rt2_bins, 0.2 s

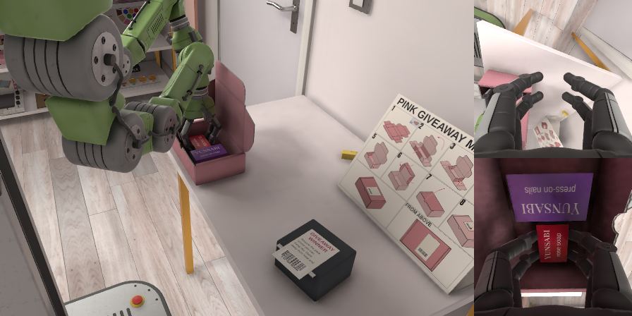R 412 193 773, 0 -1 -100, -100 2 0, 42, tips 19 -29 146, 18 29 146, -18 29 146, -18 -29 146. L 499 394 890, 24 -29 -93, 92 37 12, 31, tips 18 24 146, 18 -23 147, -18 -24 146, -18 24 146. Base. Camera 47 -761 1434, 37 73 -58, 89 -45 2

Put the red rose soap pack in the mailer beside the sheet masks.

0 127 128 123 128 128 128 193 128 115 132 128 146 134 128 146 134 128 110 134 128 128 128 128 128 128 192 128 128 128 128 128 128 128 128 128 128 128 128 128 128 128
